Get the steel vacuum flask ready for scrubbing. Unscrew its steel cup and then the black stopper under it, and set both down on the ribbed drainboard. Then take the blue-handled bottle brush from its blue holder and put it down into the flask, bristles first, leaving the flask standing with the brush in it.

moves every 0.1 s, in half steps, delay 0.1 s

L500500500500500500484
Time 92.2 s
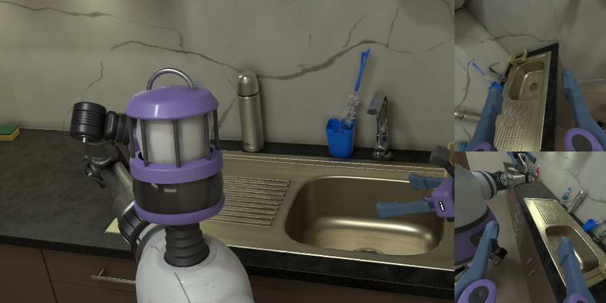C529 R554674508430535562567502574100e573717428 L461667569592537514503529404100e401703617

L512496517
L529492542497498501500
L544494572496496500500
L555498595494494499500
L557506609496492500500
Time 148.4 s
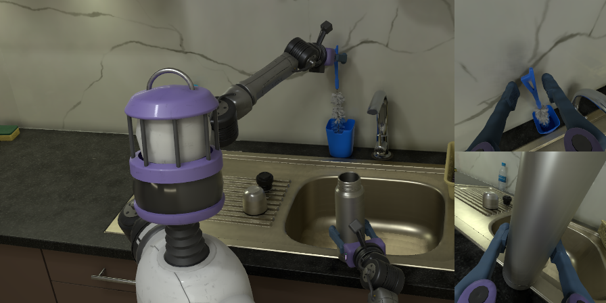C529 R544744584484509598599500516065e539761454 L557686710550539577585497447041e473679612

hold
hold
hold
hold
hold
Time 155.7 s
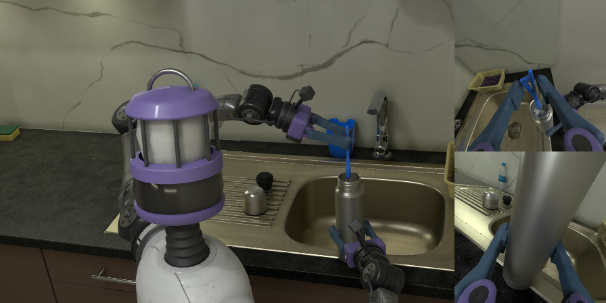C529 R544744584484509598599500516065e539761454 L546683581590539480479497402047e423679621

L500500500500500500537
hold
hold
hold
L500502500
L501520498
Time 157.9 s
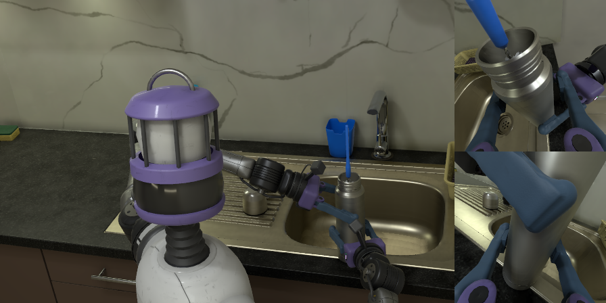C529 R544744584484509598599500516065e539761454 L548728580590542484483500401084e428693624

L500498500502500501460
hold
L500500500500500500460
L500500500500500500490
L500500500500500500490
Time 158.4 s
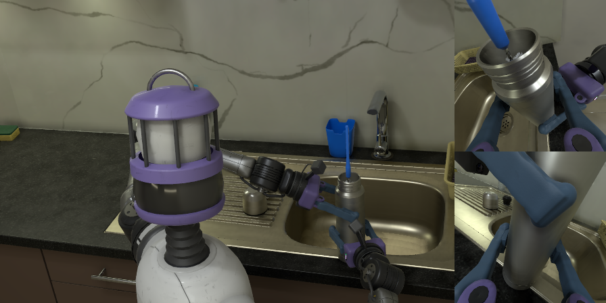C529 R544744584484509598599500516065e539761454 L549728580589543485483500401066e428692624

L500500500500500500490
hold
hold
hold
hold
R500498500500500500535
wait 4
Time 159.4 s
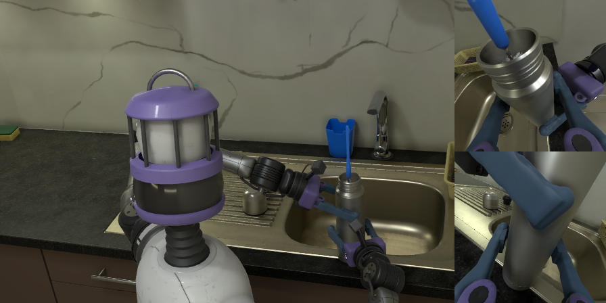C529 R544744584484509598599500517094e539761455 L548728580589543485483500401066e428692624

hold
R501500489 L500492500e501488498
R505498471 L500480500
R510496447 L501466498
R513494426 L501456498
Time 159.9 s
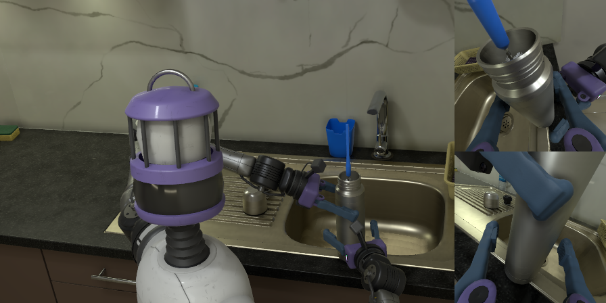C529 R545744580484510598599500516100e540763449 L549725580589543485483500401066e428690623

R513494416 L500454500
R514492414 L498462499
R511492426 L498478499
R509494444 L500490500
R506496468
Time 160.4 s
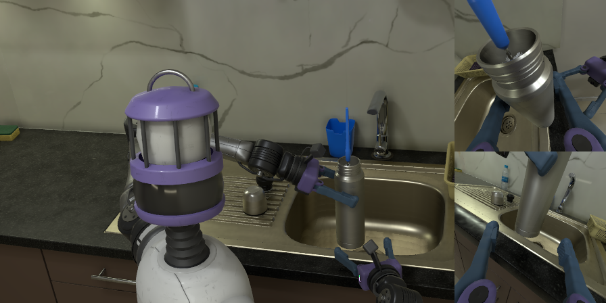C529 R548742559484510598599500516100e542766430 L548717580589543485483500401066e427687623

R502498487
R499500497
hold
hold
L497498521500494500500
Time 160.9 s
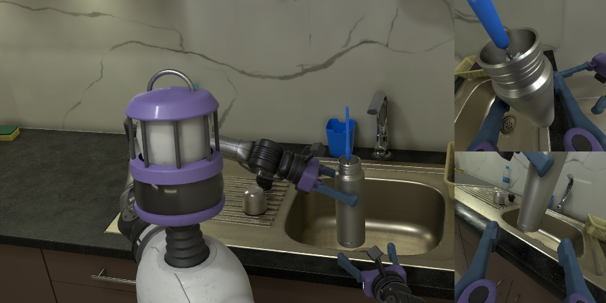C529 R549742556484510598599500516100e542766429 L549717580589543485483500401066e427687623

R500500500 L491498547500488500500
L486496575500484500500
L484494599500478500500e458514496
L481494615501474498500e457512493
L479496623501472498500e457514493
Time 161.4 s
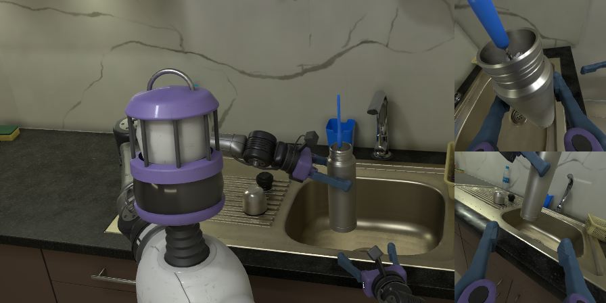C529 R549742556484509598599500516100e542765429 L545716602591542500500500400066e417690622

L478496627500472500500e466514493
L478494627500470500500
L478492625500470500500
L477494624500470500500
L474494625500470500500
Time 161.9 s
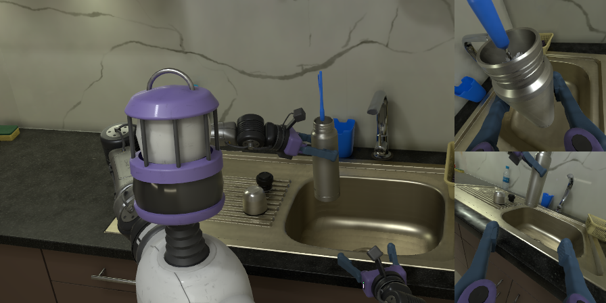C529 R549742556484510598599500516100e542765429 L539715637587542524527500404066e411694621

L470494623500470500500
L469494622500472500500
L464494622502472501500
L461494621502470501500e504492500
L455494618501470498500e506490501
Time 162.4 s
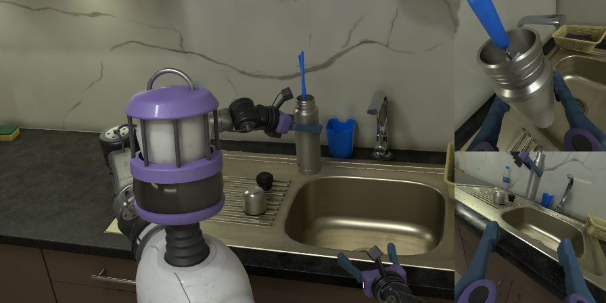C529 R549742556484510598599500516100e542765429 L530714671577543547552500415066e411694621

L448494615501470498500
L439496610500470500500
L431496604500472500500
L423498601502472501500
L422500598502472501500
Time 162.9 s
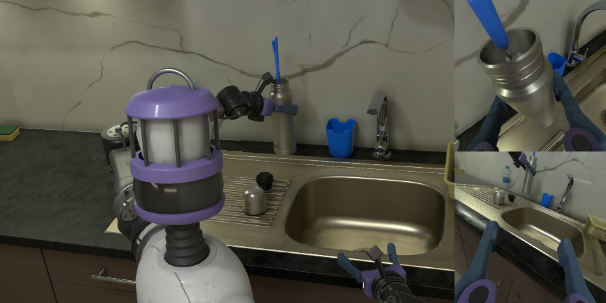C529 R549742556484510598599500516100e542765429 L513713701562542566573500432066e412694621

L429504595500474500500
L439510591501478498500e523492507
L447518588500480500500e534486507
L456522583502482501500e546488511
L465528574502486501500
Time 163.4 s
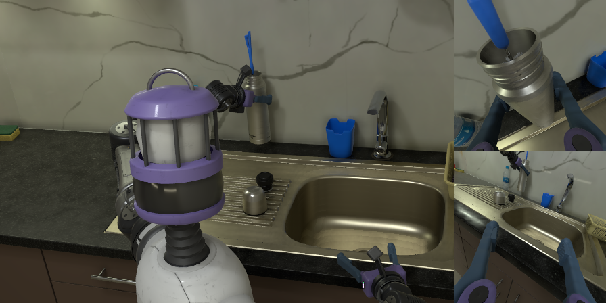C529 R549742556484510598599500516100e542765429 L497718726547542577585500448066e419692622

L477540549500490500500
L491546524
L498540508
L499528502
L501512498
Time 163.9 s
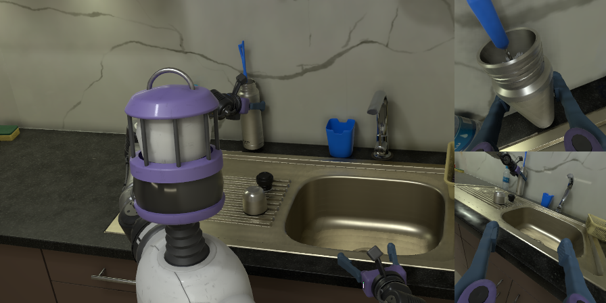C529 R549742556484510598599500516100e542765428 L493728734544542580588500452066e425694623

L501502498
hold
hold
L501500498500500500518
hold
L500500500
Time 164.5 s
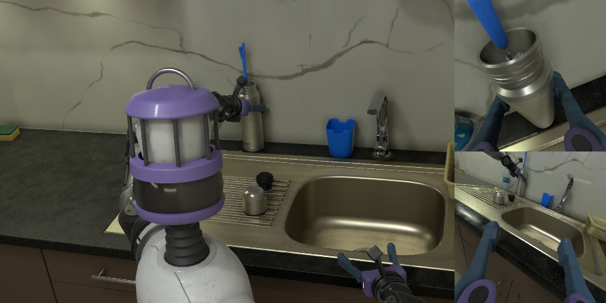C529 R549742556484509598599500516100e542765428 L493729734544542580588500452066e425694623

hold
hold
hold
L494496490
L486486473
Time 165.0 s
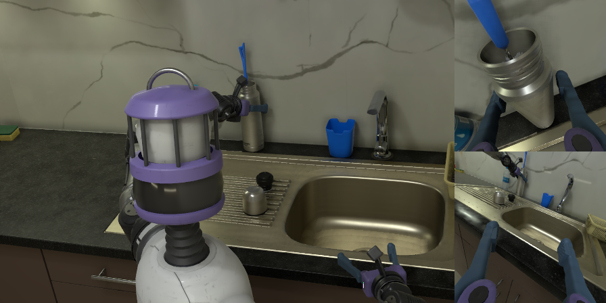C529 R549742556484509598599500516100e542765428 L493729734544542579588500452084e424694623

L474474452497500501500
L464462432496500503500
L458452420496502503500
L457444418497506501500
L460440421495510502500
